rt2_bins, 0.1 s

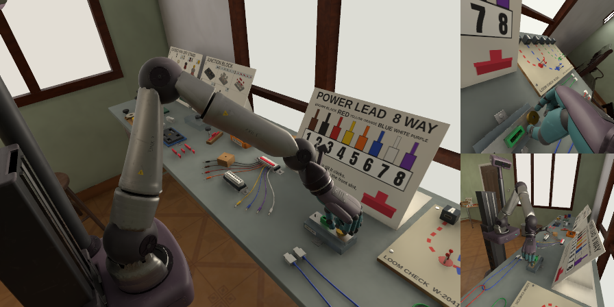R 527 -185 57, -1 1 -100, 47 -88 -2, 18, tips 15 23 125, 15 70 126, 6 44 74, -10 40 65, -21 39 59. Base. Camera 70 -522 650, 38 75 -53, 85 -51 -12

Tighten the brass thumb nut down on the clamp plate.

0 128 128 128 129 128 147 208 128 128 128 128 128 128 128 128 128 128 128 128 128 128 128 128 128 128
